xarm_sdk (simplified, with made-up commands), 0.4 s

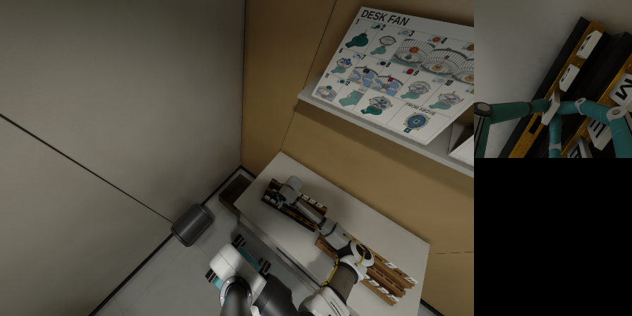R 478 56 65, -3 0 -100, 99 16 -3, 3, tips 0 -10 198, 4 6 197, -4 6 197. Base. Camera 36 43 1127, 41 37 -83, 67 -74 0
arm.set_servo_cartesian([477.9, 55.9, 65.1, -178.2, -0.3, 99.3])
arm.set_gripper_position(17)
arm.move_thumb(0.0, -9.8, 198.2)
arm.move_index(3.7, 6.1, 197.4)
arm.move_middle(-4.2, 6.1, 197.1)
base.move(0.0, 0.0, 0.0)

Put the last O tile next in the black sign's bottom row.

arm.set_servo_cartesian([477.6, 56.3, 57.0, -178.2, -0.3, 99.3])
arm.set_gripper_position(153)
arm.move_thumb(0.0, 15.1, 187.3)
arm.move_index(-22.3, -13.9, 181.4)
arm.move_middle(21.7, -12.9, 182.1)
base.move(0.0, -0.1, 0.0)
